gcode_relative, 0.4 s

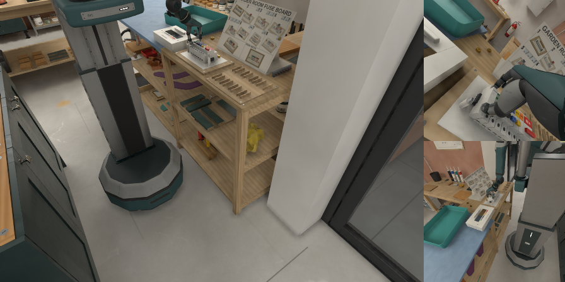R 44 485 942, 0 0 -100, 0 100 0, 25, tips 15 19 124, 16 73 126, 6 45 62. Base. Camera 1258 -210 1486, -62 39 -68, 56 83 -3

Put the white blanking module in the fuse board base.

G91 G1 X-0.6 Y-0.8 Z-12.2 A0.0 B0.0 C0.0 S10.1
